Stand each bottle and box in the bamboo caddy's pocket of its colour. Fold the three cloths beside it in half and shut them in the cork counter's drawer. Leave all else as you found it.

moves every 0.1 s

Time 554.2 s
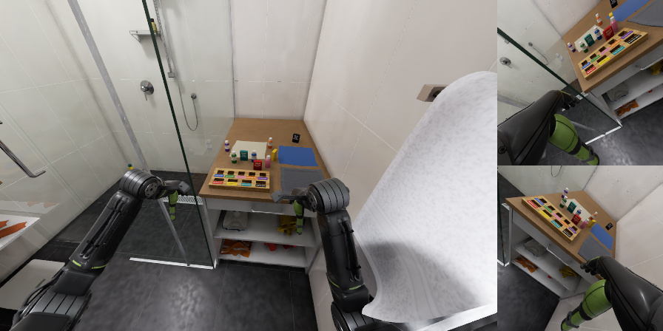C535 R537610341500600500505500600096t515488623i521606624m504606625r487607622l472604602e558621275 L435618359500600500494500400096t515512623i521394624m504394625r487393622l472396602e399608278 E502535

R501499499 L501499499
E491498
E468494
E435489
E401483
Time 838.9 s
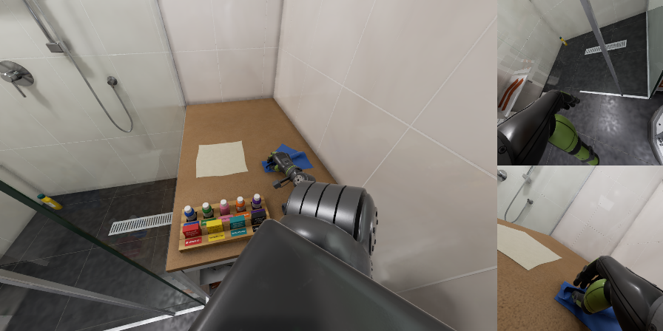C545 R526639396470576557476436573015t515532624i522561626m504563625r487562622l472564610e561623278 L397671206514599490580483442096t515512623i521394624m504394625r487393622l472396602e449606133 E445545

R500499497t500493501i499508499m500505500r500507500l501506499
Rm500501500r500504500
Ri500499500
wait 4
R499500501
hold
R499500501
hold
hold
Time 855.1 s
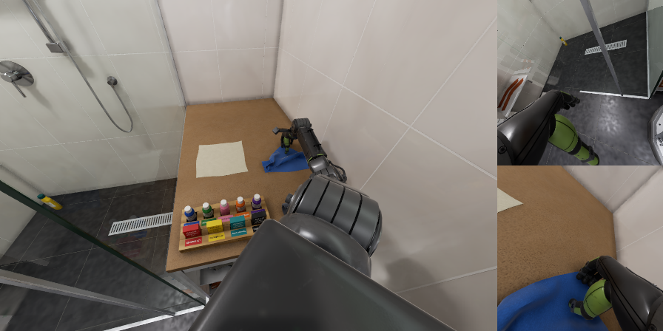C545 R550643430501600496492504600043t515518624i521575626m504576625r488576622l472579609e559599333 L397672206514599490580483442096t515512623i521394624m504394625r487393622l472396602e449606133 E445545

R499499499498500500500t500489500i501516499m500511500r500511500
R499497499i500514499r500504500
R499495501500500500500
R499494502502501500500i499499500
R498496502i500494501
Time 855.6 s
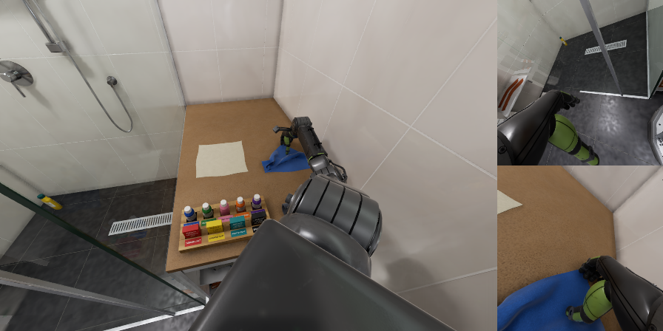C545 R550642430500600496493504600068t515507624i521592625m504587625r488587622l472589609e559599333 L397671206514599490580483442096t515512623i521394624m504394625r487393622l472396602e449606133 E445545

R498500502502500500500i500494501
R499501503
R499502501501500500500
R499501500
hold
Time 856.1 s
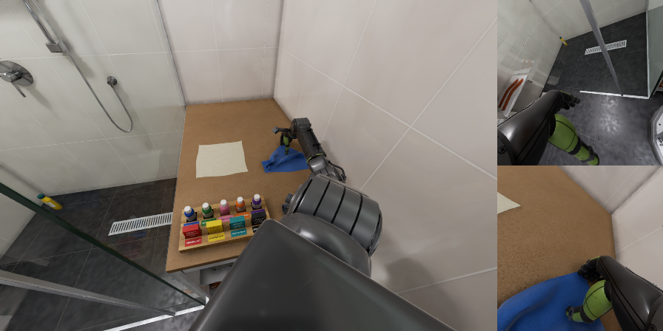C545 R549643431500600498493502600065t515507624i521587626m504587625r488587622l472589609e559599333 L397671206514599490580483442096t515512623i521394624m504394625r487393622l472396602e449606133 E445545

hold
hold
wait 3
R500501499
R500502499
R499503499
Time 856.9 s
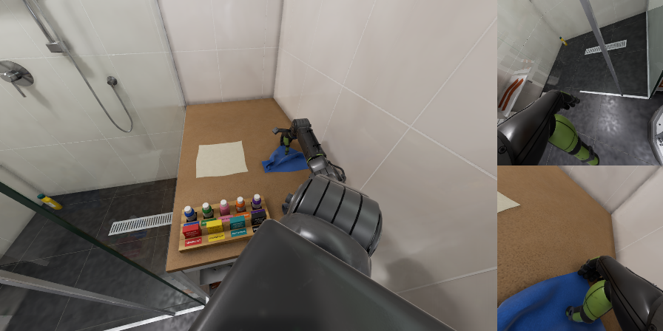C545 R549644431500600498493502600065t515507624i521587626m504586625r488587622l472589609e559599333 L397671206514599490580483442096t515512623i521394624m504394625r487393622l472396602e449606133 E445545

R499504499
hold
hold
Rm500501501
R500505499
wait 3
Rt500512500i500489500m500488500r500488500l500487500
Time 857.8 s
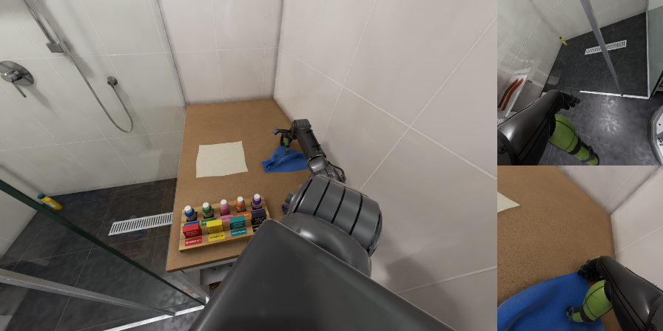C545 R549644432500600499493501600064t515507624i521586626m504586625r488587622l472589609e559600333 L397672206514599490580483442096t515512623i521394624m504394625r487393622l472396602e449606133 E445545

hold
Rt500511500i500489500m500492500r500488500l500489500
Rt500502500i500498500m500499500r500497500l500499500
Rt501512498i500491499m500496499r500498500l500499500
Rt500503500i500499500m500495500r500499500l500499500
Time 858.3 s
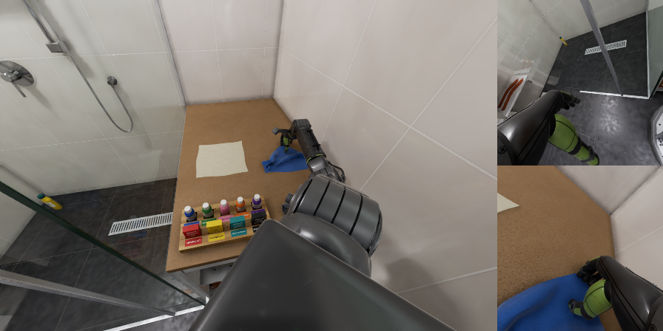C545 R549644432500600500493500600044t515521624i521580626m504578625r488574622l472576609e559600333 L397672206514599490580483442096t515512623i521394624m504394625r487393622l472396602e449606133 E445545

hold
Rt500502500i500495499m500499500r500499500
Rt501516496i499488498m500496499r500499500l501499500
Rt500498500i500495500m500497500
Rt500503500i500496500m500497500r500498500l500498500
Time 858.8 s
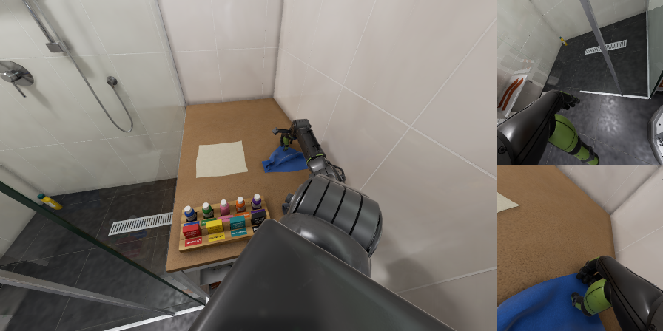C545 R549644432500600499493500600028t516532622i521574625m504574625r488572622l473574609e559600333 L397671206514599490580483442096t515512623i521394624m504394625r487393622l472396602e449606133 E445545

Rt499490502i500498501r500501500l500501500
Ri500497500m500497500r500501500l500501500
Ri500496500m500497500
hold
Ri500495500
Ri500495500m500501500
Ri500494500
Ri500494499
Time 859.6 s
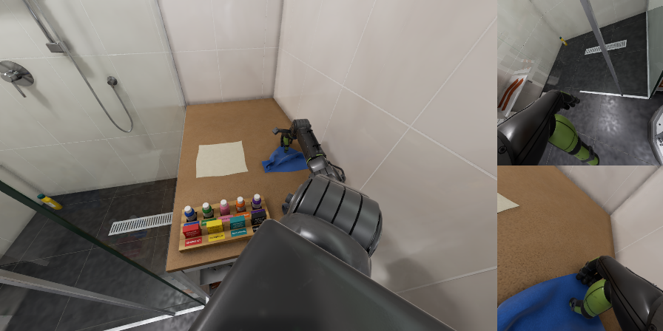C545 R549644432500600500493500600036t515522624i521574626m504572625r488573622l473575609e559600333 L397672206514599490580483442096t515512623i521394624m504394625r487393622l472396602e449606133 E445545

hold
Ri500493499
hold
Ri500493499
hold
Ri500492499
R499500499499500500500t500488500i500505499m500512500r500512500l500512500
R499500497t500476500i500521500m500519501r500519501l500519498
R499500496498500500500t501470499i500532499m500527501r500522500l500523495
R500498497i500527499m500529499r500517499
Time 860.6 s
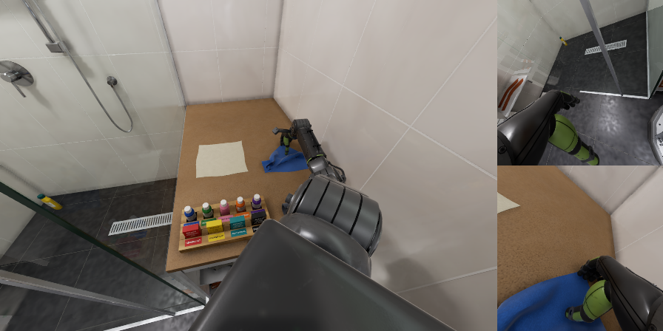C545 R549643431500600499493501600076t515500625i521593626m504588626r488591623l472594607e559600333 L397671206514599490580483442096t515512623i521394624m504394625r487393622l472396602e449606133 E445545

R499496500m500527497r500513499l500508497
R499495501i500502499m501518496r500508499l500504498
R499494500i500499500m501500500
R499493499m500492502
R499493499m500491502
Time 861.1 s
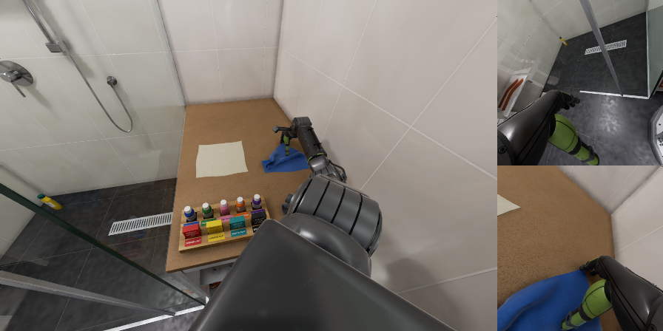C545 R549641431500600497493503600096t515489623i521600626m505609624r487604621l472602603e559599333 L397671206514599490580483442096t515512623i521394624m504394625r487393622l472396602e449606133 E445545

R500493499
R500495498m500498500
R499496496
R499497495
R500497494500499499500
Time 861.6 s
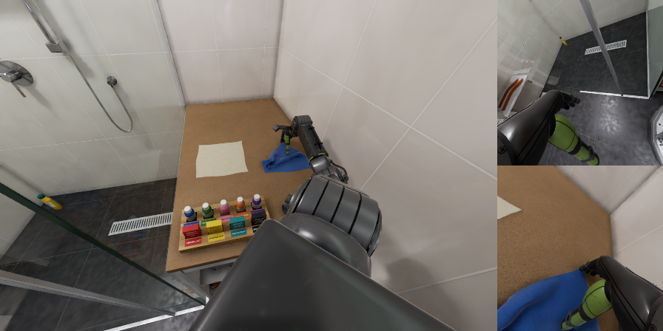C545 R549639429500600498493502600096t515489623i521600626m504605625r487605621l472603603e560599332 L397671206514599490580483442096t515512623i521394624m504394625r487393622l472396602e449606133 E445545

R500498494
R499498495499500500500
R500498496
hold
R499499499
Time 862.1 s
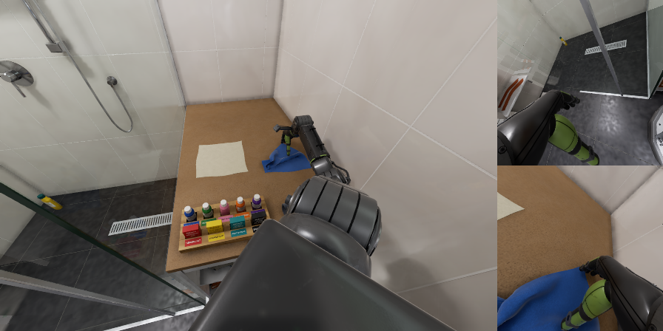C545 R549639427500600497493503600096t515489623i521600626m504605625r487605621l472603603e561600331 L397671206514599490580483442096t515512623i521394624m504394625r487393622l472396602e449606133 E445545

hold
R499499499
R499500499
R499502500501500500500
R499504501
R499504501501500500500
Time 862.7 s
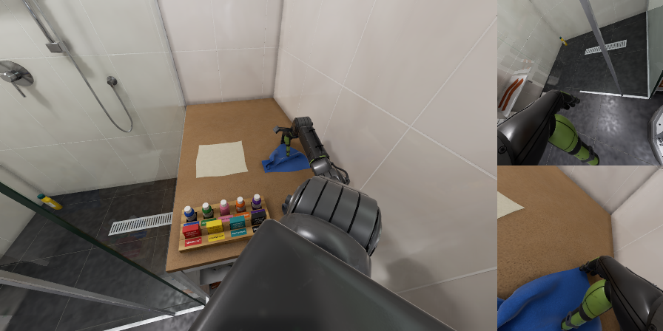C545 R549641428500600498493502600096t515489623i521600626m504605625r487605621l472603603e561600330 L397671206514599490580483442096t515512623i521394624m504394625r487393622l472396602e449606133 E445545

R499502501502500500500
hold
R500499499
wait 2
R499499500
R499500499
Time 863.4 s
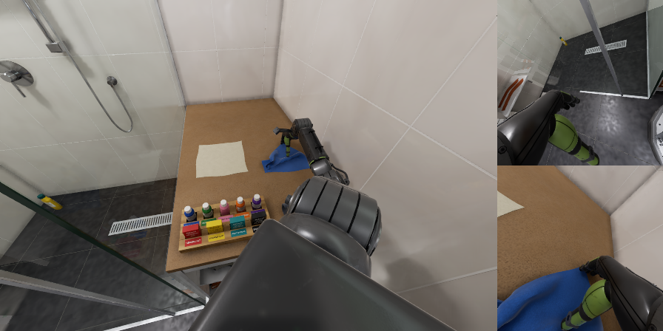C545 R549641428500600499493501600096t515489623i521600626m504605625r487605621l472603603e561601330 L397671206514599490580483442096t515512623i521394624m504394625r487393622l472396602e449606133 E445545

R499500499
R499501499
R499501500
R499501500
R499501499
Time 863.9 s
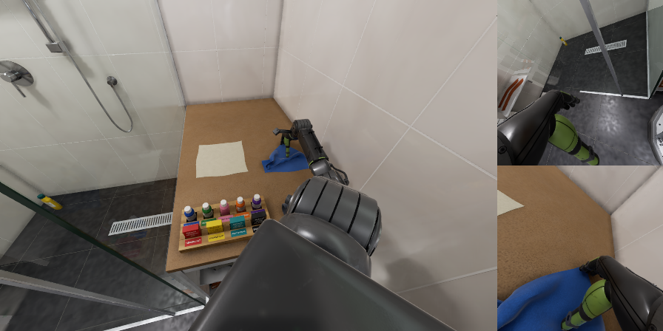C545 R549642428500600499493501600096t515489623i521600626m504605625r487605621l472603603e560601330 L397671206514599490580483442096t515512623i521394624m504394625r487393622l472396602e449606133 E445545

R499501499
R500501499
hold
R499500499
hold
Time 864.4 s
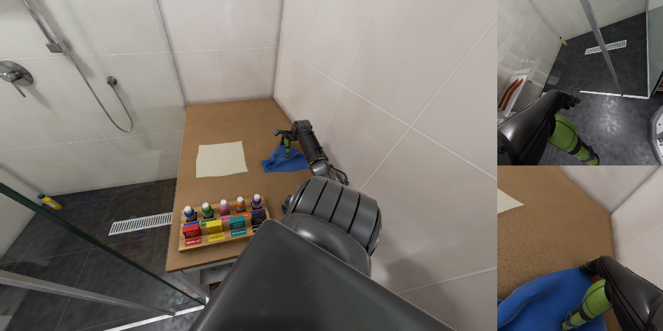C545 R549643428500600499493501600096t515489623i521600626m504605625r487605621l472603603e560602330 L397671206514599490580483442096t515512623i521394624m504394625r487393622l472396602e449606133 E445545

hold
hold
R499499500t500510501i500498499m500492500r500492500l500495503
R499500501t500515501i500493499m500488500r500487500l500491504
R499501502t499513500i500491499m500488500r500487500l500491504
R499502501t499504500i500496500m500495501r500494500l500493503
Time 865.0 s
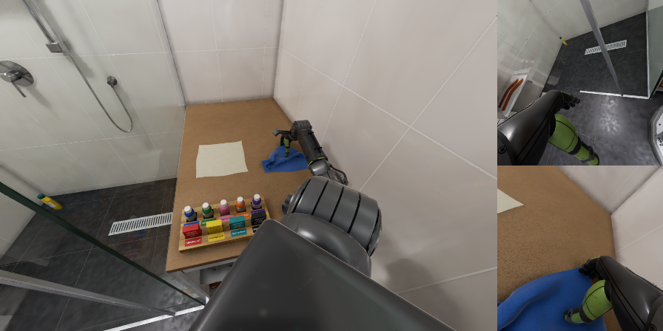C545 R549644429500600499493501600077t515503625i521593625m504596625r488592621l472594607e560601330 L397671206514599490580483442096t515512623i521394624m504394625r487393622l472396602e449606133 E445545

R499502501t500502500i500496500m500494500r500497500
R500502501t500501500l500498501
R500502502m500495500
R499502502t500507500i500497500m500497500r500496500l500497501
R499502501t501519499i500491500m500495500
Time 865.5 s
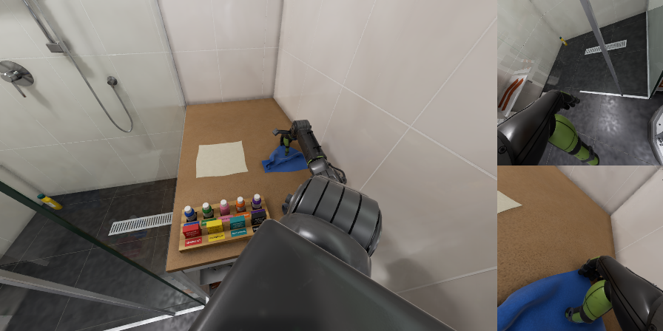C545 R549644431500600500493500600068t515506624i521588625m504591625r488589621l472590609e559601332 L397672206514599490580483442096t515512623i521394624m504394625r487393622l472396602e449606133 E445545

R500502501t501525498i500488500m500493500r500495500l500496500
R499502502t501515498i500490499m500493500r500495500l500495500
R499502502t500506499i500491499m500493500r500492500l500492499
R499502501t499479501i500508500m500504501r500505500l500506499
R499499499500500500500i500512501
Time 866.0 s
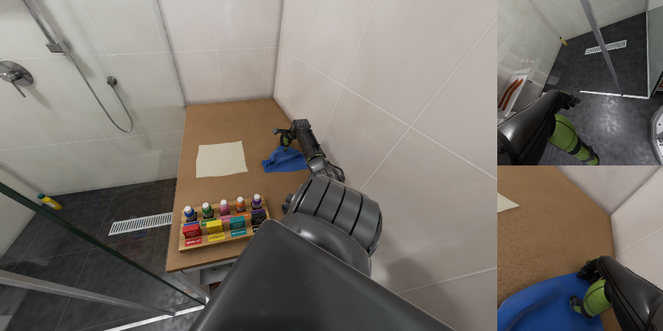C545 R549644432500600500493500600044t516522624i521579625m504583625r488582621l472583609e558600333 L397671206514599490580483442096t515512623i521394624m504394625r487393622l472396602e449606133 E445545

Ri500515500m500507501
Rm500506500
Rt500498500i500499500
Ri500496500
R500499500t500504500m500500501r500497500l500498501
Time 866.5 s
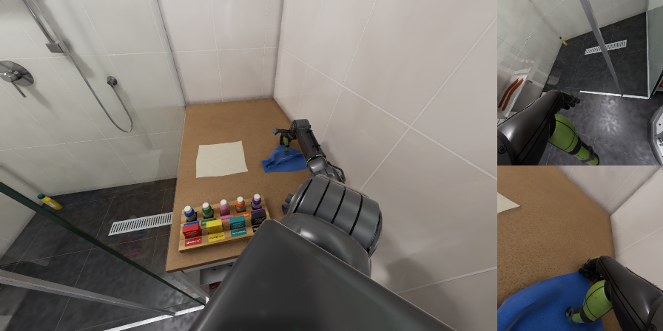C545 R549644432500600500493500600070t515505624i521590625m504589625r488589621l472591609e558600333 L397671206514599490580483442096t515512623i521394624m504394625r487393622l472396602e449606133 E445545

R500493500t500505500i500494500m500496500r500495500l500494501
R499484500t500505500i500494500m500495500
R498481500500504500500m500495500l500497500
R497483500500509500500t500505500m500499500r500496500l500497499
R496488500500513500500t500501500m500498500r500499500l500499500
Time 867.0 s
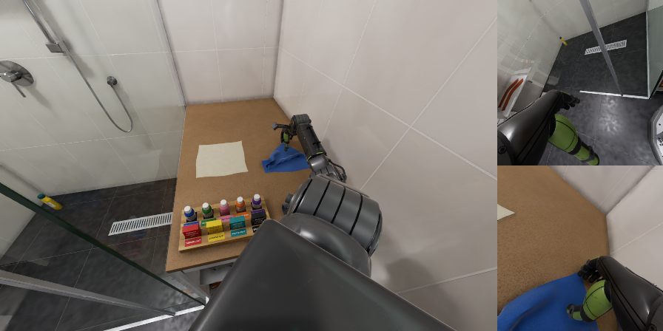C545 R549637432500600500499500600057t515511624i521583625m504584625r488583621l472584609e559599333 L397671206514599490580483442096t515512623i521394624m504394625r487393622l472396602e449606133 E445545

R495493501500515500500t500499500l500501500
R494496501500516500500
R494497501500516499500r500501500
R495497501500516499500
R495497501500517500500
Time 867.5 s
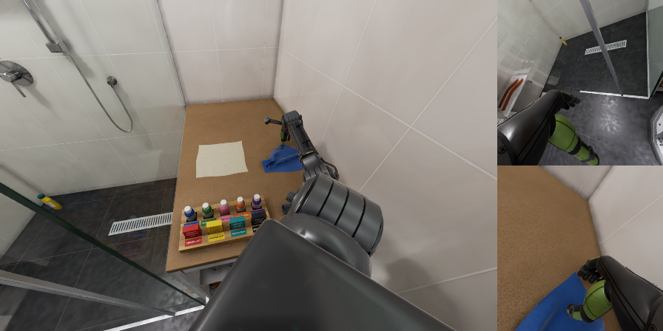C545 R546635433500600500529500596057t515511624i521583625m504583625r488583621l472585609e554600335 L397671206514599490580483442096t515512623i521394624m504394625r487393622l472396602e449606133 E445545

R495497500500517500500
R495496500500516500500
R495496501500516500500
R495496501500516500500
R495497500500514499500
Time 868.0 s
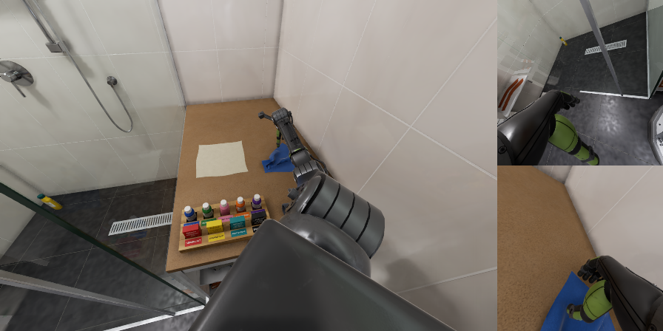C545 R544634434499600499557501582057t515511624i521583625m504583625r488583621l472585609e546599339 L397671206514599490580483442096t515512623i521394624m504394625r487393622l472396602e449606133 E445545

R496497500500510499500
R498498499500505500500
hold
hold
R500503502500501500500
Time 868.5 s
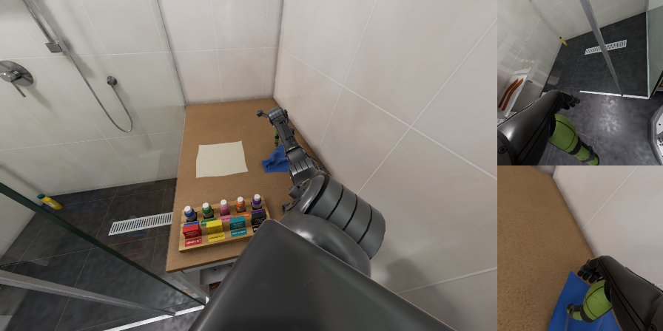C545 R543634434500600499565501576057t515511624i521583625m504583625r488583621l472585609e544598341 L397671206514599490580483442096t515512623i521394624m504394625r487393622l472396602e449606133 E445545

R501507504500502500500
R501512505501502500500
R502515506501502500500
R502513504
R501508502500501500500
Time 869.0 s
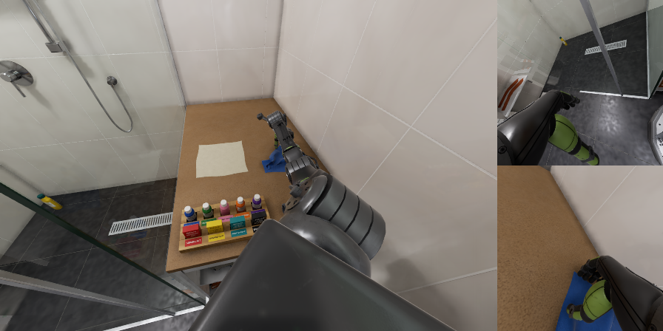C545 R544641436500600500568500574058t515511624i521583625m504583625r488583621l472585609e541597342 L397671206514599490580483442096t515512623i521394624m504394625r487393622l472396602e449606133 E445545

R500503500
R500500499
hold
hold
hold
R499500499
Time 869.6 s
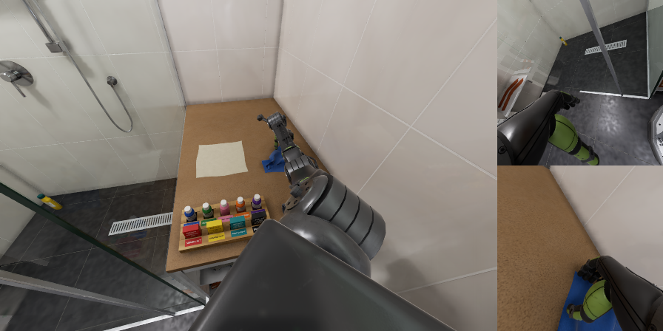C545 R544642437500600500568500573058t515511624i521583625m504583625r488583621l472585609e540597342 L397671206514599490580483442096t515512623i521394624m504394625r487393622l472396602e449606133 E445545

R499502499
R500503499
R500503499
R500503499
R500503500
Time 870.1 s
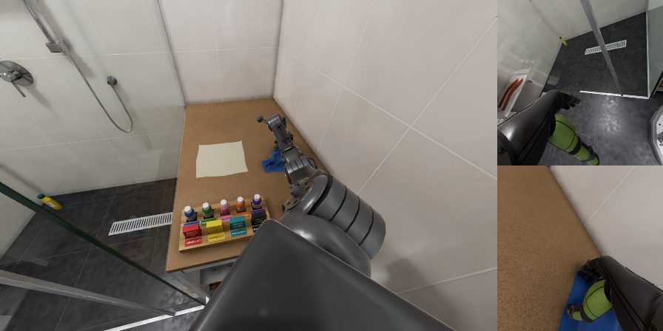C545 R544644437500600500568500573057t515510624i521583625m504582625r488583621l472585609e540598342 L397671206514599490580483442096t515512623i521394624m504394625r487393622l472396602e449606133 E445545

R499504499
R499505499
Rm500501501
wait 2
Rt500513500i500488500m500489500r500488500l500489500
Rm500488500
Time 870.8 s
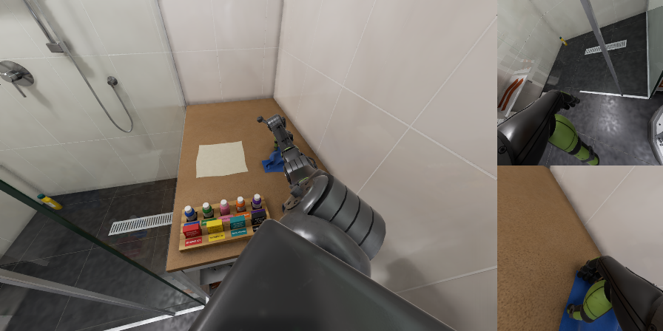C545 R544644438500600501568500573051t514513624i521577625m504580625r488577621l472579610e540597343 L397672206514599490580483442096t515512623i521394624m504394625r487393622l472396602e449606133 E445545

Ri500488500m500495500r500488500l500490500
Rt501506500i500498500r500497500l500497500
R500506499t502520497i500493499m500496499r500498500l500498500
Rt503532491i500487496m500491498l500498500
Rt504536489i500484496m501489498r500498500l500497500
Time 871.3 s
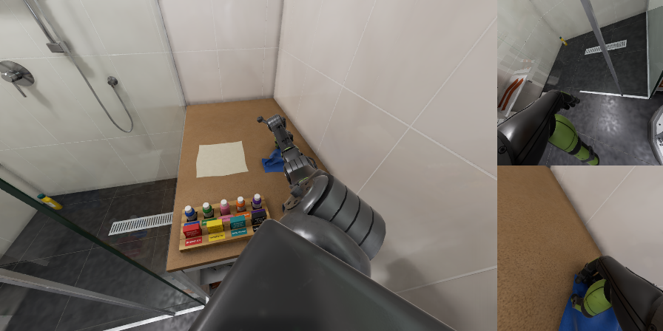C545 R544644437500600500568500573015t516537620i521561623m504573624r488570621l472572610e540597343 L397672206514599490580483442096t515512623i521394624m504394625r487393622l472396602e449606133 E445545

Rt503526490i500487496m500488498r500495500l500495500
Rt501511496i500492498m500489498r500494500l500494500
Rt501506499i499492498m500489499r500493500l500494500
R498504497t501503501i499493499r500495500l500494500
Rt500498502i499494499m500497501r500495500l501495500
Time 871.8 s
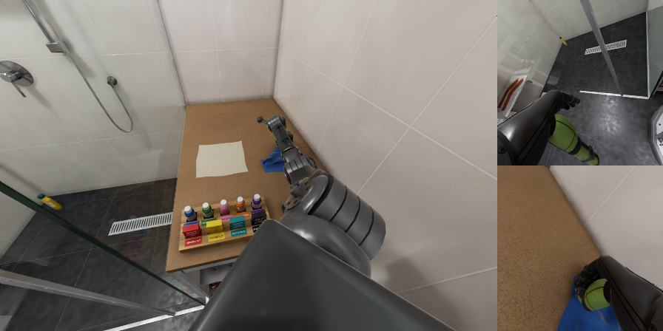C545 R544644438500600501568499573000t517548618i520557623m504560622r488561621l472563610e540597343 L397672206514599490580483442096t515512623i521394624m504394625r487393622l472396602e449606133 E445545

Rt500495503i500495500r500495500l501495500
Rt499493503i500497500m500500501r500496500l500496500
Rt499492503i500498500m500501501r500497500
Rt499493503i500499500r500498500l500498500
Rt500494502i500500501m500501501
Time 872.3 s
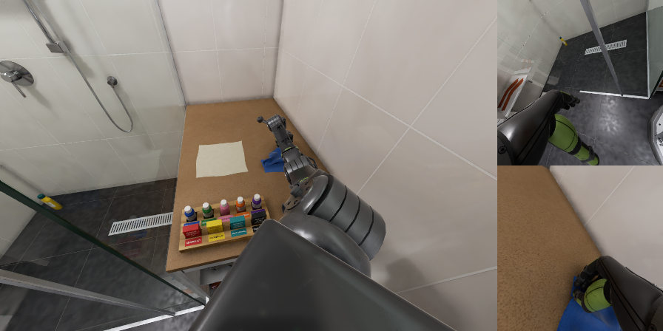C545 R544644438500600501568499573005t515539622i521557624m504560624r488556622l472558610e540598343 L397672206514599490580483442096t515512623i521394624m504394625r487393622l472396602e449606133 E445545

R498506497r500499500
Rt500497501r500499500l500499500
Rt500497501
hold
Rt500497501
R500500500500500500500t500496501i500501500r500501500l500501500
R499502499499500500500t500491501i501508501m500507501r500509501l499508501
R499501498t500484501i501517501m500514501r500518501l500514501
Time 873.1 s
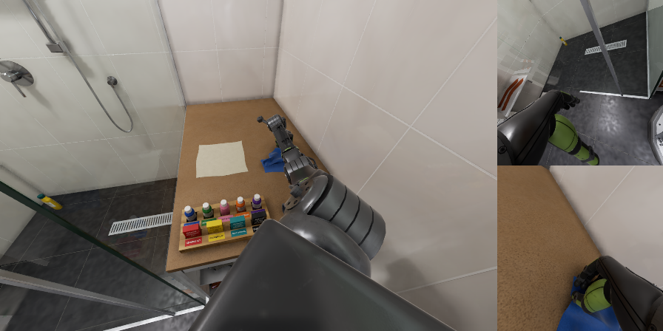C545 R544644438500600501568499573010t515535623i521557625m504562625r488557622l472559610e540598342 L397671206514599490580483442096t515512623i521394624m504394625r487393622l472396602e449606133 E445545

R499498497t500481501i500519501m500517501r500521500l499520500
R499495498499500500500t500482501i500519500m500514500l501515499
R500492499t500492500i500513499m500510499r500508499
R499490499t500498500i500504500m500502500l501504499
R497491497i500499500m500499500r500501500
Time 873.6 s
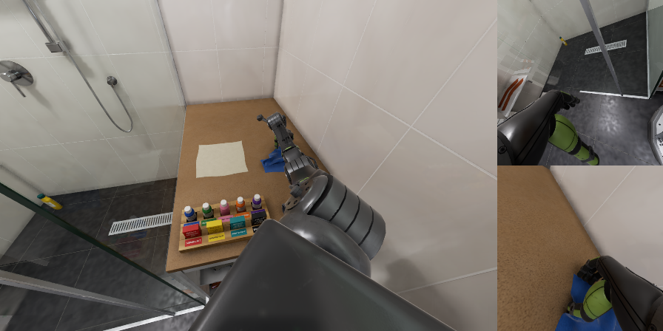C545 R544642437500600500568500573051t515515624i521581625m504581625r487579622l472579610e540597342 L397671206514599490580483442096t515512623i521394624m504394625r487393622l472396602e449606133 E445545

R496492495
R495493494499499500500
R495494494m500499500
R496496496
R498497497
